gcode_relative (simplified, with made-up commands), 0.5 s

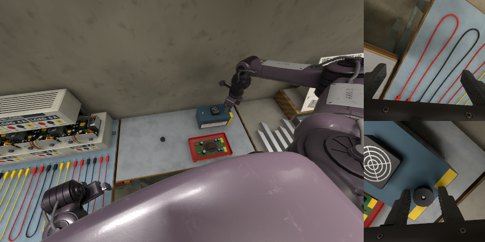R 451 -470 117, 0 0 -100, 48 -88 0, 40. L 278 289 132, 10 15 -98, -18 97 13, 110. Base. Camera 117 -29 746, 49 -21 -85, -39 -92 0

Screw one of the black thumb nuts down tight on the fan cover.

T1 G91 G1 X-0.3 Y0.8 Z-0.1 A0.0 B0.0 C0.0 S17.9
